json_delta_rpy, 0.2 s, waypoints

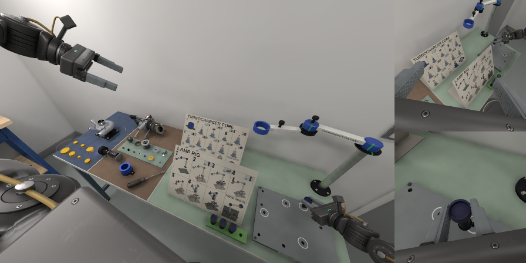R 640 -280 114, 65 47 -59, 66 -74 14, 32. L 401 496 645, 58 -60 -55, -75 -65 -9, 110. Base. Camera 123 41 823, 65 36 -67, 49 -87 0

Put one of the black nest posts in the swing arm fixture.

{"right": {"position": {"x": 11.1, "y": -11.7, "z": -0.9}, "rotation": {"roll": 7.1, "pitch": -0.9, "yaw": -6.2}, "grip": 0.16}}
